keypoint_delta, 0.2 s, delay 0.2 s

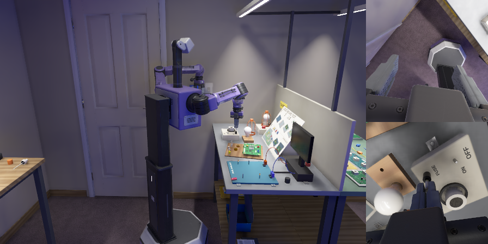R 418 619 1907, 0 100 0, -92 0 40, 6. L 136 406 2184, 0 100 0, 53 0 -85, 94. Base. Camera 731, 0 29 96, 100 1 0

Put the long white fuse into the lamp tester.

R500515500504499499496500502 L500500500 B500500500
